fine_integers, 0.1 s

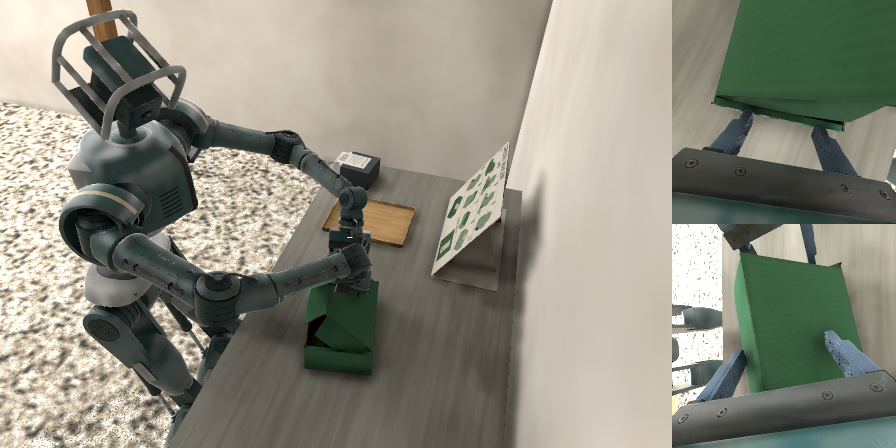R 529 -81 164, -20 47 -86, 98 2 -22, 100. L 539 54 87, 1 -47 -88, -100 -2 0, 75. Base. Camera 625 -1062 1136, -9 78 -62, 99 12 2
52918,-8133,16416,-18961,-18267,-2544,9975,53873,5354,8651,19709,-19252,4903,7473,0,0,0

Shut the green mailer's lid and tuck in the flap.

52463,-8379,15139,-19376,-18916,-3835,9075,53863,5372,7509,19880,-19369,4796,7460,-5,-1,-1
